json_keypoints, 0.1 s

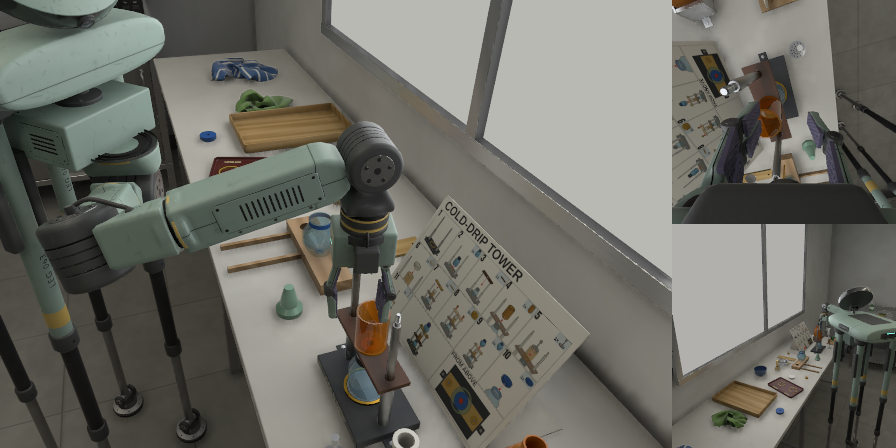R 723 -85 242, 0 0 -100, -88 -48 0, 60. Base. Camera 903 -628 785, -31 76 -57, 92 40 4
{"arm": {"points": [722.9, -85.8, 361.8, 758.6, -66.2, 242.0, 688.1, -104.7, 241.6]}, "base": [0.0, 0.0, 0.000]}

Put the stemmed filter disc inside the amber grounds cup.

{"arm": {"points": [717.3, -131.8, 339.8, 738.0, -119.2, 219.8, 694.9, -142.1, 219.9]}, "base": [-0.3, -0.1, 0.000]}
